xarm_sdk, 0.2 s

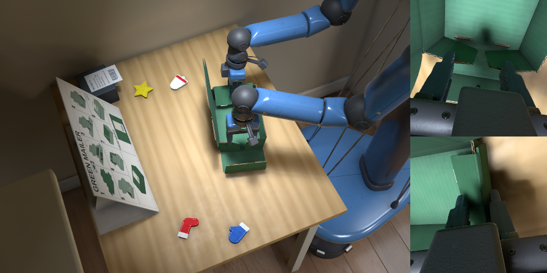R 497 -103 58, 9 15 -98, 2 -99 -15, 30. L 498 103 81, 2 0 -100, -100 0 -2, 63. Base. Camera 656 898 1468, -3 -51 -86, -99 11 -3
right.set_servo_cartesian([496.7, -102.6, 57.6, -171.3, -5.5, 0.3])
right.set_gripper_position(274)
left.set_servo_cartesian([497.9, 103.3, 81.1, -179.1, 0.0, -89.9])
left.set_gripper_position(573)
base.move(0.0, 0.0, 0.0)

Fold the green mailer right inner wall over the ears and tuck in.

right.set_servo_cartesian([509.0, -101.7, 43.6, -178.2, -17.7, 0.4])
right.set_gripper_position(272)
left.set_servo_cartesian([496.6, 104.6, 65.8, -180.2, 0.0, -90.0])
left.set_gripper_position(589)
base.move(0.0, -0.1, 0.0)
